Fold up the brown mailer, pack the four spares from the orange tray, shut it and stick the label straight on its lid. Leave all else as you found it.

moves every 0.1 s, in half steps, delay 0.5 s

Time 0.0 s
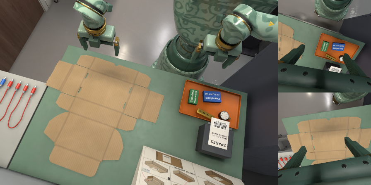C570 R474656347500600499598500482110e457608417 L575653333500600501598500482110e643585313

hold
B500498499
B500493498
R498500501 B500486497
L497500502 B500479495
B500473492
B499467491
B499461490
B499457488
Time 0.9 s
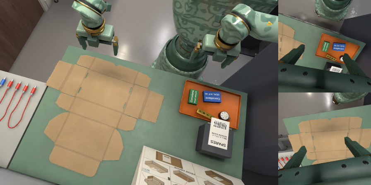C570 R471656348500600499598500481110e454608419 L572653334500600501598500482110e639585313

B499453487
B500450487
B500448486
B499447486
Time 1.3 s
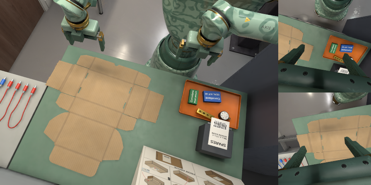C570 R456656354500600499598500479110e441608425 L556653337500600501598500479110e623585315

B499447486
B499449486
B499450486
B499453487
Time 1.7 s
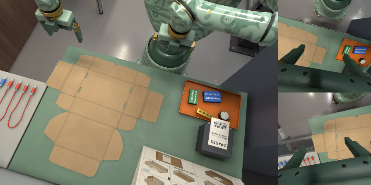C570 R432656364500600499597500475110e421608436 L532653343500600501597500475110e598585318

B499458489
B500462490
B500468491
B500473493
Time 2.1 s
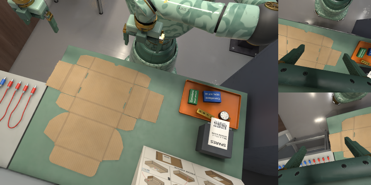C570 R408656376500600499596500471110e400608448 L507653351500600501596500471110e572585323

B500480495
B500488497
B500495498
hold
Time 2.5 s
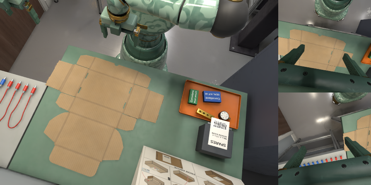C570 R391656385500600499595500468110e385608458 L489653357501600501595500468110e553585327

hold
hold
hold
L495498492499502503500
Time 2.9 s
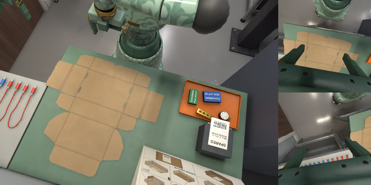C570 R385656388500600499594500467110e379608461 L482653359501600501594500467110e547585329

L483492466499504510500e518524487
L469488425498508520500e532552475
L467492377496508524500e549574469
L487504329490506525500e564594469
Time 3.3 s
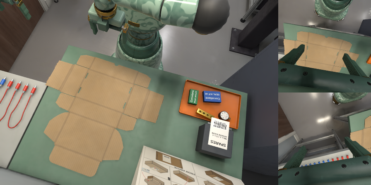C570 R385656388500600499594500467110e379608461 L482653359500600501594500467110e547585329

L524522294484500520500e577606475
L572550280481494507500e586610486
L616572290482490495500e584602499
L640580324484490486500e578586508
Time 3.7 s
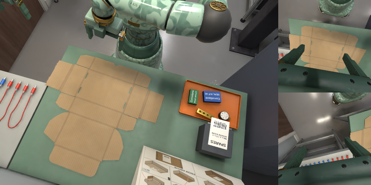C570 R385656388500600499594500467110e380608461 L477652344489599500592510462110e553594325

L633572376488492481500e561562511
L596550428492494484500e540540510
L548524467
hold
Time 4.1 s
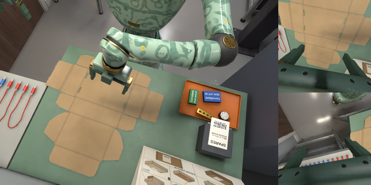C570 R385656388500600499594500467110e380608461 L491662300484598490592512463110e570617321

hold
hold
hold
hold
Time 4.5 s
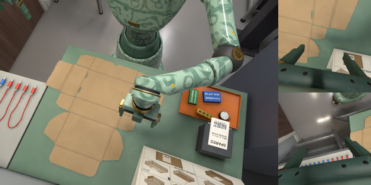C570 R385656388500600499594500467110e380608461 L511673282494599485594501466110e579626323

L501498502
hold
L501498502
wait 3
R501500497
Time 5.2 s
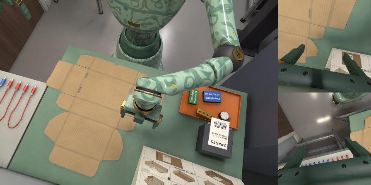C570 R385656388500600499594500467110e380608461 L511673282494599484594500467110e579626323

R501506487498502497500
R501518471495504496500
R502528451493506493500
R508536431492508491500e491550444
R516542412492508491500
R527544396490506492500e500562413 L500498500
R540546383491504494500e506554397
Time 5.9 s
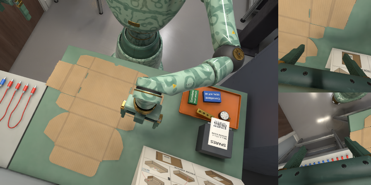C570 R385657386501600498594498466110e379611459 L511673282494599484594500467110e579626323

R552542373492502498500e515544382
R562532369492498503500e525534375
R570522371493496507500e534522374
R571512380494496513500e542506379
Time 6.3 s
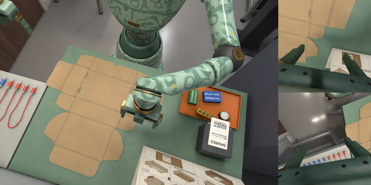C570 R388667367509599492591489461110e378623443 L511673282494599484594500467110e579626323

R568502394495496515500e545496391
R561494409493494516500e544488408
R551490428492494514500e540486428
R539488445494496513500e532486449
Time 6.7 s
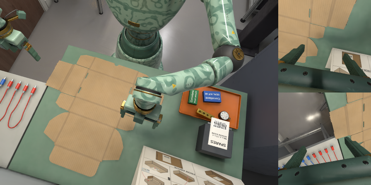C570 R399674343509599489592487462110e383631417 L511673282494599484594500467110e579626323

R525492468495498510500e520490468
R510494486
hold
hold
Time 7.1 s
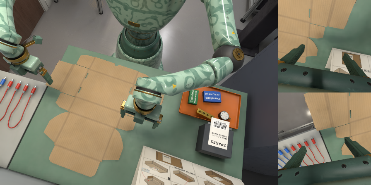C570 R413674322499599486594496466110e392629397 L511673282494599484594500467110e579626323

hold
hold
hold
hold
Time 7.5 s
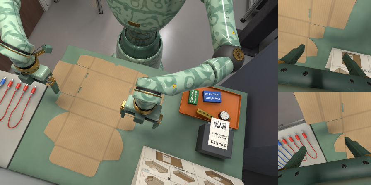C570 R417673315494599484594500467110e395627392 L511673282494599484594500467110e579626323

R499498503
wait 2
R500530500500500500460 L504534502500500500460
R503560501500500500460 L507568503500500500460
R503574501500500500460 L508584505500498500460
R502570499500500500460 L507582503498498501460
R501570502500498500460 L507580503498500501460
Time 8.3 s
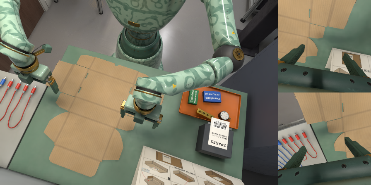C570 R417673316494598484594500467110e395627393 L511673282494599484594500467110e579626323

R501568502497498499462 L505578504498500501465
R501558502497500499500 L504568502
R501544502 L501556502
R501528502 L501534502
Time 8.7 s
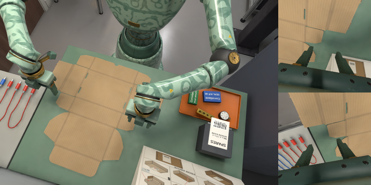C570 R417689315494599484594500467028e397635393 L513691283494599484595500467025e580635326

R501518502 L501518502
R500510500 L500510500
R500508500 L500508500
L500510500
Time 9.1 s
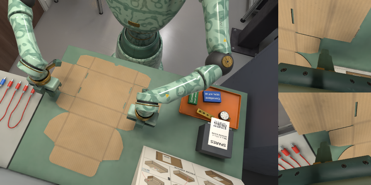C570 R417701315495598484595500467000e399641394 L514705284494598483595500467000e579642328

R500502500
hold
hold
R500504500
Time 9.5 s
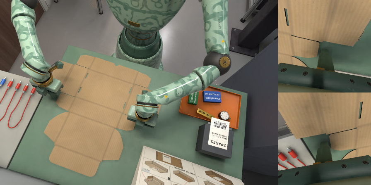C570 R417703315495598483595500467000e400642394 L514706284494598483594500467000e579643329

R500506500
R500500500 L500500500
hold
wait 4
R510500496 L488496503
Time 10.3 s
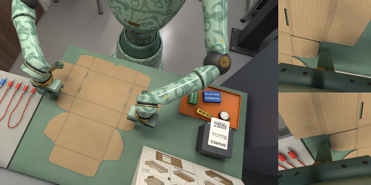C570 R417703315495598483594500467000e400642394 L514706284494598483594500467000e579643329

R517498494 L481492507
R516498495 L484492505
hold
R503498501
hold
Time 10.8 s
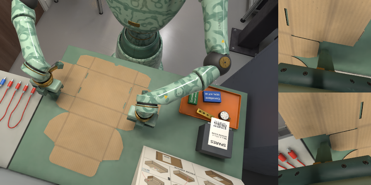C570 R418703315495598483594500467000e400643394 L512706284494598483595500467000e578643329

hold
L501498502
hold
hold
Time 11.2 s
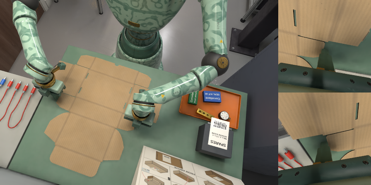C570 R420703314495598483594500467000e401643393 L511705284494598483595500467000e577643328

hold
hold
R502500499
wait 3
R503498501 L497500502
R504498500 L495500503
hold
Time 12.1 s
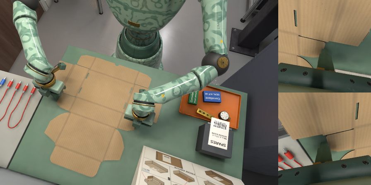C570 R420703314495598483595500467000e401643393 L511705284494598483595500467000e577643328

hold
L500498500
hold
hold
hold
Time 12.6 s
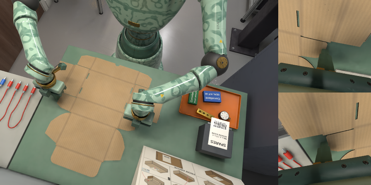C570 R421703314495598483594500467000e401643393 L510705285494598483595500467000e576643328

R504500500 L497498502
R507500500 L495498503
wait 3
R504498500 L497500502
R506498498 L495500503
hold
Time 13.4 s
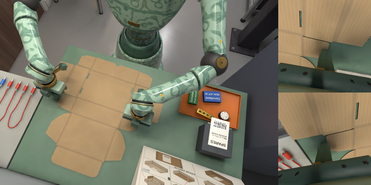C570 R421703314495598483594500467000e402643392 L510705285494598483595500467000e576643328

hold
hold
R498498501 L517496497
R496498500 L532494494
R497498502501498502500 L538498493
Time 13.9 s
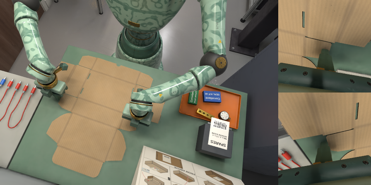C570 R422703314495598483594500467000e402643392 L509705285494598483595500467000e575643328

L530504495
R500502500500500500500 L518510495
R500504500 L506512498
L501508502
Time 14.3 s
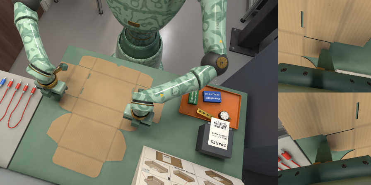C570 R422703314495598483595500467000e402643392 L512705284494598483595500467000e578643328

hold
hold
R506500498 L492502505
R511498498 L484498508
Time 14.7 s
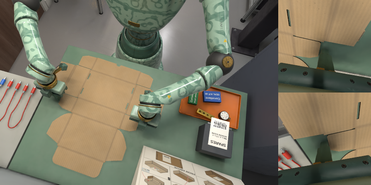C570 R421703314494598484595500468000e402643392 L517706283494598483595500467000e581643329

L484498508
hold
R504498500
hold
hold
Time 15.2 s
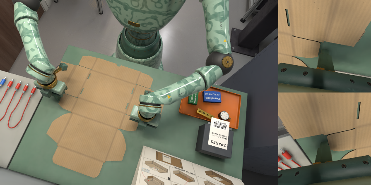C570 R422703313494599484595500468000e402643391 L515706284494598483595500467000e580643329

R506492498498500497500 L493494504500502504500
R508486497498500494500 L493488504502502506500
R510480496496498490500 L492480505504502510500
R511476498495496484500 L490476504505504516500
R515472498491496475500 L487472506508506524500
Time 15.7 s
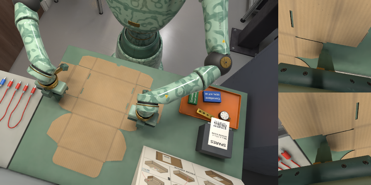C570 R422703313494598484595501468000e402643391 L515706284495598483595499468000e580643329

R518470495490496469500 L484468508512506530500
R522470493488494465500 L479468511512506535500
R525472491488494465500 L474472512512508535500
R534478490490494469500 L466478514510508531500
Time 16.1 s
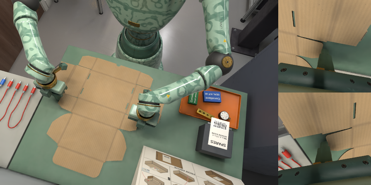C570 R423699313500598482595495469000e401642393 L514703284489598485594506466000e582642329

R544484487489496471500 L457482518510506527500
R557490481493496478500 L446488522508504521500
R563494477497498488500 L435496524506502513500
R566498477497500492500 L433502525503502508500
